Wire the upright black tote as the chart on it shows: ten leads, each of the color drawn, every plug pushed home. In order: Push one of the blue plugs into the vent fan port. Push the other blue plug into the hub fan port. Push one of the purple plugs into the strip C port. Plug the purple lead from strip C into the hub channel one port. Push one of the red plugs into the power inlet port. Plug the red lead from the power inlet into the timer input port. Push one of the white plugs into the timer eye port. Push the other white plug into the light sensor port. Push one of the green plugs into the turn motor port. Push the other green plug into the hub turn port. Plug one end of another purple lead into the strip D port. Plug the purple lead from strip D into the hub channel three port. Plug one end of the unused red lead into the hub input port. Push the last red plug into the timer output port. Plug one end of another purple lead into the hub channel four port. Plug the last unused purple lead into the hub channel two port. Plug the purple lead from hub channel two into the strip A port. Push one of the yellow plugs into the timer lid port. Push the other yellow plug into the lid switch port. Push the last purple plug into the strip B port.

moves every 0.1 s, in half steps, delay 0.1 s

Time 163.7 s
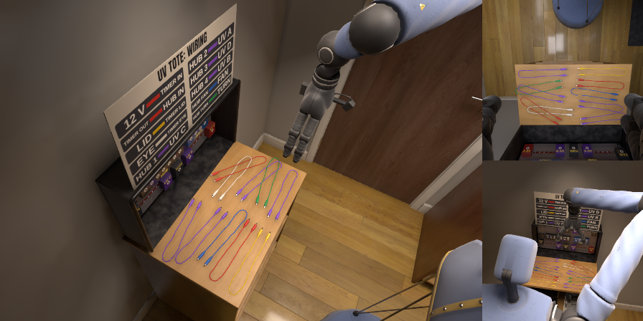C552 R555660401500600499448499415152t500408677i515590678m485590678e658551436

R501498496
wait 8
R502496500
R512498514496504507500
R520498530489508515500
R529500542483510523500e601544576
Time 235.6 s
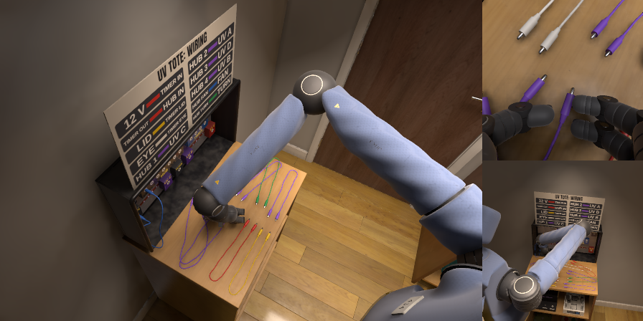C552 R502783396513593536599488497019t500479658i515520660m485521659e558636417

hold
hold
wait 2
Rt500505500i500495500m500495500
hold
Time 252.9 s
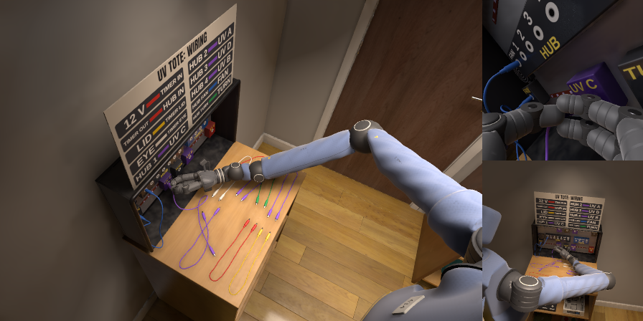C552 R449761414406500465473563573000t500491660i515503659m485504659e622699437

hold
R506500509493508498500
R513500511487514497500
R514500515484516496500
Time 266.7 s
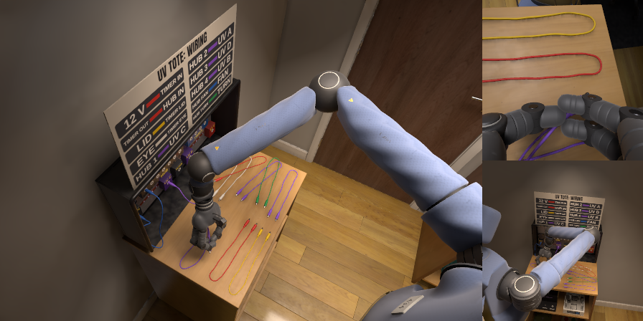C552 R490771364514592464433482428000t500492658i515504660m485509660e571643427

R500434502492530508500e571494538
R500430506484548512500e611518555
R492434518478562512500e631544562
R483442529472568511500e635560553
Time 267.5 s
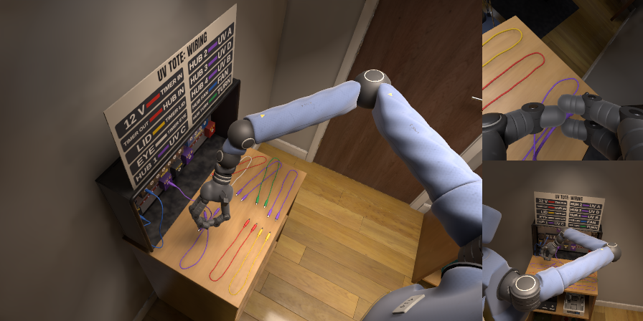C552 R484748372471580448407464496000t500492658i515504660m485509660e612654444

R472476538459572502500e598586506
R470470538460570504500e589574501
R470476538457568502500
R466474537455568503500
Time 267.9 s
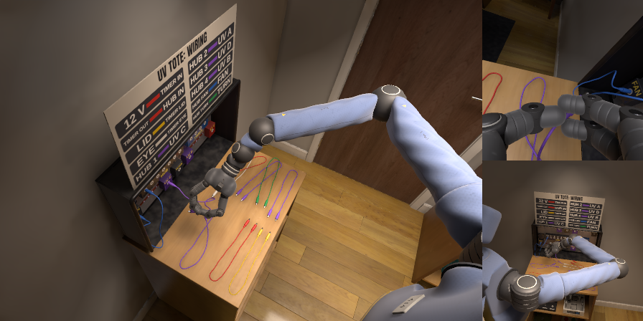C552 R477742381443565450420471552000t500492658i515504660m485509660e632669446

R460476537455566503500
R450482533453564503500e529570484
R437492528453562503500e506570482
R423502521457558502500e478572479
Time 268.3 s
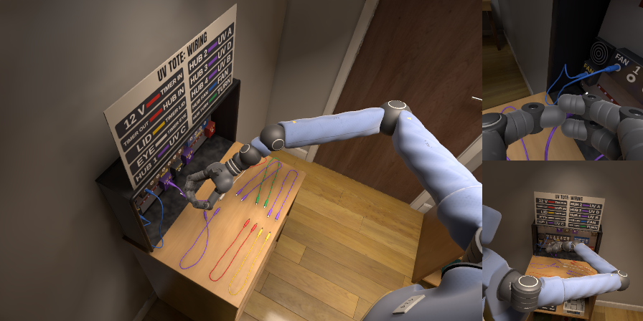C552 R470737389424552461449491586000t500492658i515504660m485509660e641683444

R412514512472538503500e451566477
R409520506486520503500t500503498i500498499m500498499e437574470
R426520502e444578466
R448514499t500504498i500497499m500497499e459566469
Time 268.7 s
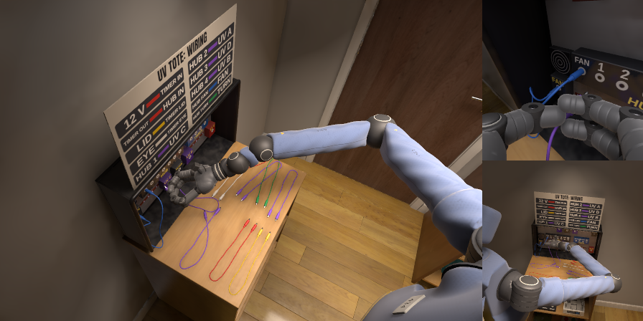C552 R451739394413543476481515597000t500492658i515504660m485509660e631696439

R472504497i500497498e479540481
R491500496t500505497m500496498e494518491
Ri500496498e501506498
Rt500506497m500495498
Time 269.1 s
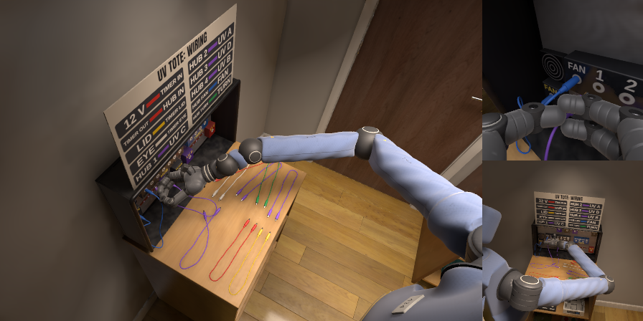C552 R444741395413543477482515597000t500492658i515504659m485509660e626705435

R499498496500502500500t500503498i500498499m500497499
Rm500498499
R498496499
R494496501i500498499
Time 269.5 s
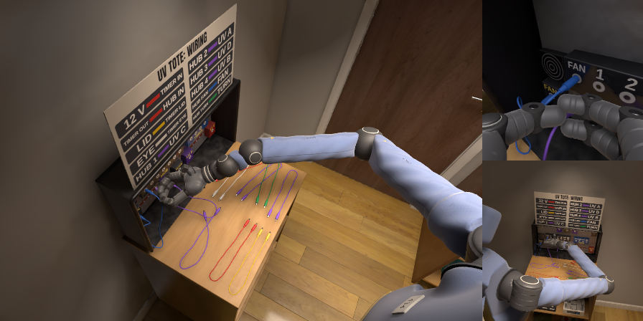C552 R444741395412543478483515597000t500492659i515504659m485509660e626705434

R493496504498502500500e495510495
R491496506496502499500e494514493
R493498504e494516491
R492498502e494518491
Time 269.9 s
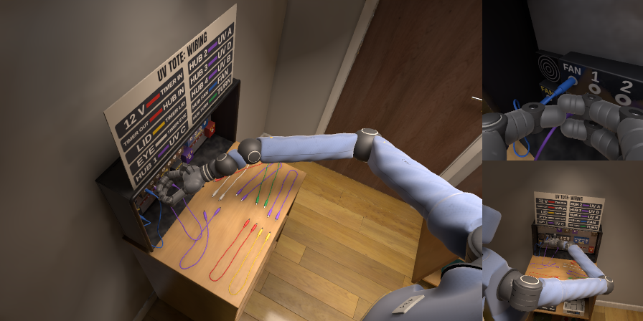C552 R442741396412542478484517597000t500492659i515504660m485509660e625707434

R492498500e493522489
R492498500e493522487
R492496502e493520487
R492498502e493522487
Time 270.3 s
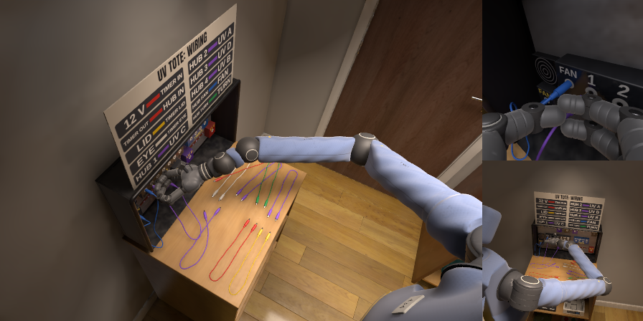C552 R441741397412542477484518597000t500492659i515504660m485509660e623711432

R501498496e500500500
hold
hold
R499500496
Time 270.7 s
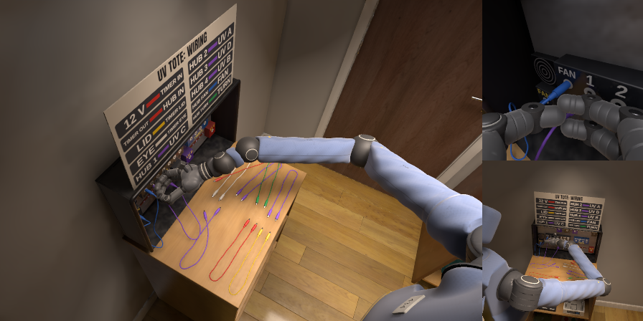C552 R441741397412543478484517597000t500492658i515503659m485509660e623711431

hold
hold
hold
hold
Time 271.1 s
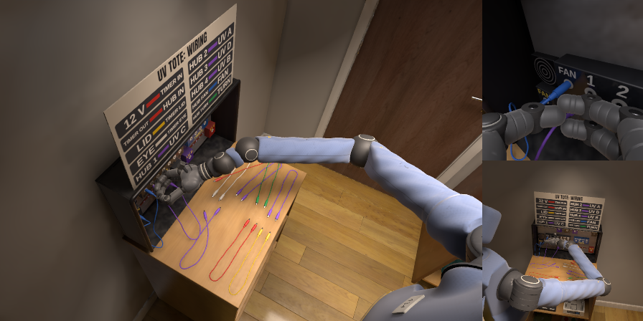C552 R440741397412543478484517597000t500492658i515503659m485509660e623711431

R497492503e497506497
R496486509e495508495
R498486509e496512493
R498486509e496514493
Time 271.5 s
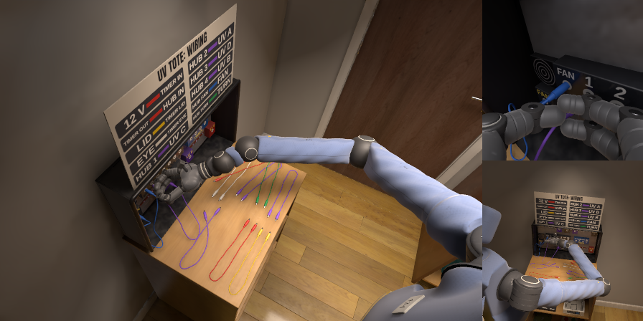C552 R440740398412543477484518597000t500492658i515503659m485509660e623713430

R497490505e497510495
Rm500498499e497504497
Rt500505498i500498499
hold
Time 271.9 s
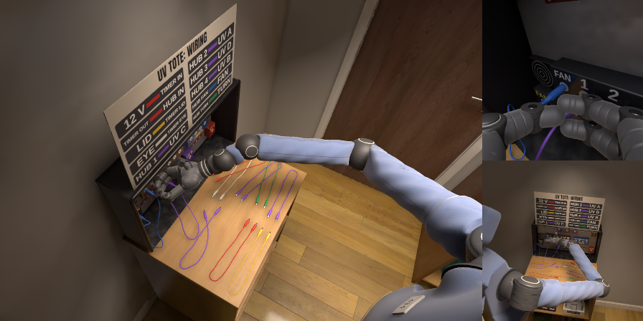C552 R441739399412543478484518597000t500491658i515503659m485508660e623715429

R496492501t500506497i500497498m500497498
R500490502496508501500
R505486503490516502500
R505486503487520505500t500507496i500496498m500496498e519546477
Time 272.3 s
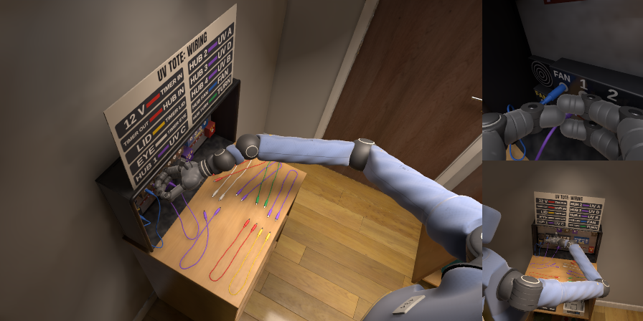C552 R441739399412542479486519597000t500492659i515503659m485509660e624715429

R503486503485522508500e515568461
R503490503485524508500e513580452
R503490505485524508500t500508495i500495497m500494497e509580446
R501490506485522508500e508580440
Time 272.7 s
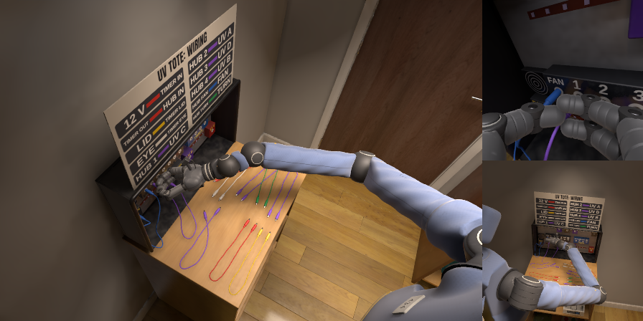C552 R442737400408537488500529596000t500492659i515503659m485509660e627728422

R500492506485522508500t500509494i500495497m500493496e501576438
R494496508491514504500e494554452
R485498506e484532469
R484498508t500511494i500494497m500492496e482520478
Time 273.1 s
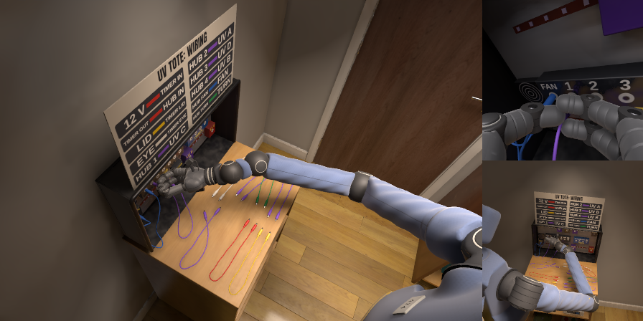C552 R442736401406533497510539592000t500491659i515502659m485509660e627742411

R485500506e485520481
R487500507
R491500504500502500500
hold
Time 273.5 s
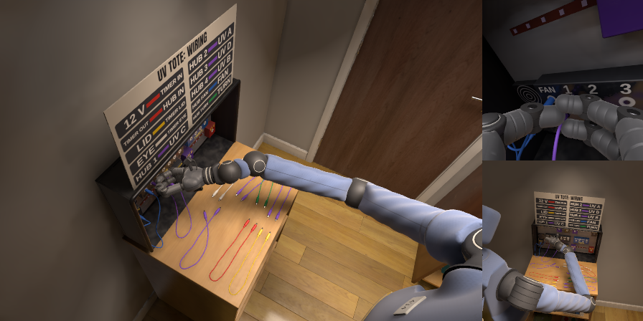C552 R441736402406533497511539592000t500491658i515501659m485509659e625745407

hold
R497498503t500509495i500497497m500494497e496508491
R498498500t500500498i500506500m500501499e496516483
R500498500t500491501i500514501m500508501e495520479
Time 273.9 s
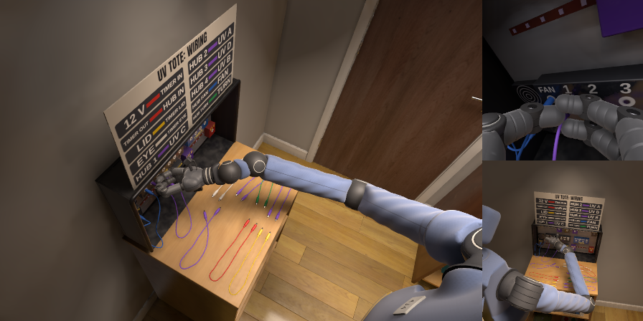C552 R441736402406533497511539591000t500491658i515502659m485509659e625746406

R503496497t500487502i500514501m500511501e497520480
R511496493t500487502i500514501m500511501e503520479
R517494487t500494500i500508501m500506500e506522476
R532490486m500502500e516526473
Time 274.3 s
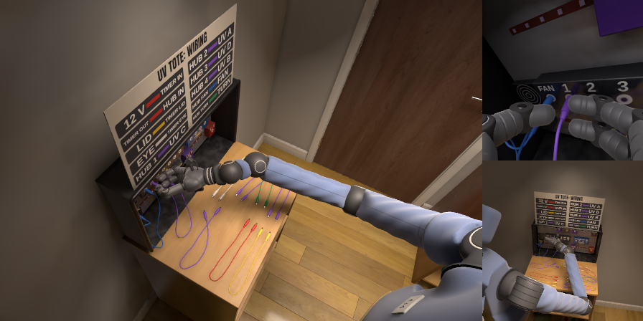C552 R442736402406533498511539591017t500478660i515517660m485520660e624751402

R546484486e530518486
R567480487503498497500
R584472489510494491500
R596474497518488483500
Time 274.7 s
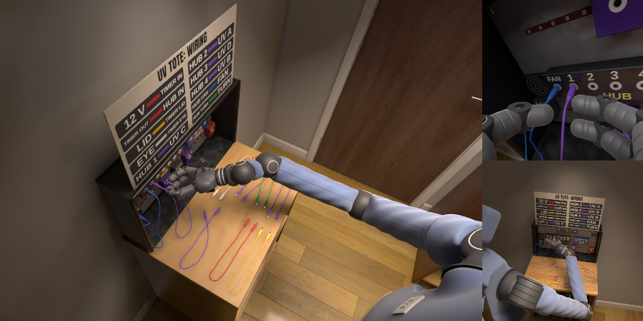C552 R454733400406534498511537592020t500478659i515520660m485521660e631754399

R597478507527480477500e557414589
R585492528532474471500e543392598
R573504552535470467500
R562512565534466465500
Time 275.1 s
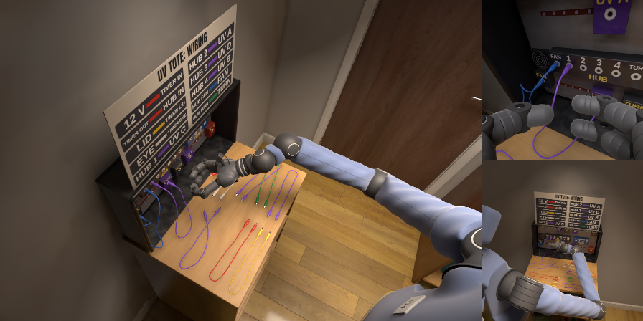C552 R474731403414550494502516599020t500478659i515520660m485521660e643739415

R554514569534462465500
R551514572533460465500
R551516572531458466500
R551516572529456466500
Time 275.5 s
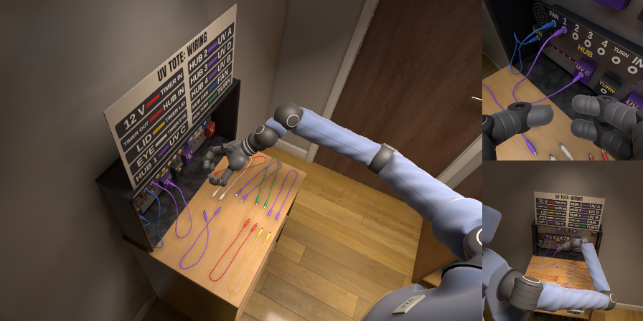C552 R486735418430570488476493597020t500478659i515520660m485521660e644719429

R551516572525456467500
R547516566521458470500e472418536
R547514563518462473500e483400539
R547514563515466476500e491392537
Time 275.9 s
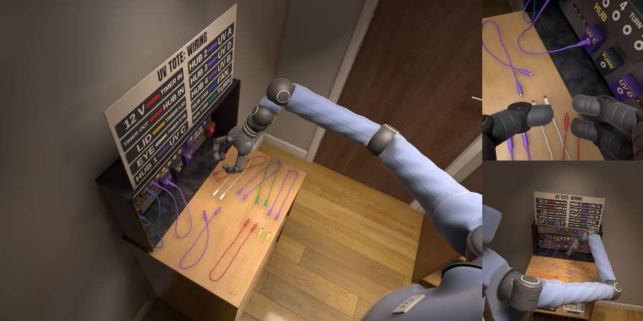C552 R497740433451585482445486583020t500478659i515520660m485521660e639703437

R547512565512470481500e496398532
R541512556509476485500e498418523
R531508542505484488500e500438515
R518504522504492493500e498460509
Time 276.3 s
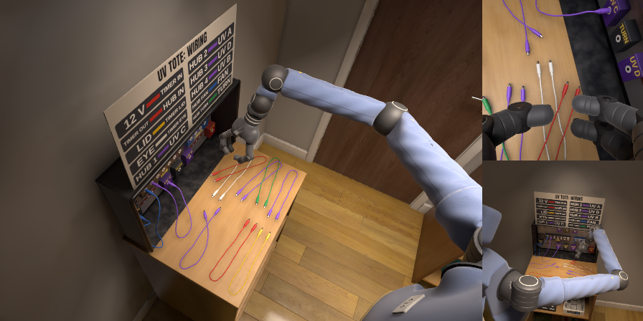C552 R506744446466592480428488569020t500478659i515520660m485521660e639682444

R506500507
hold
R499496496500500500500
hold
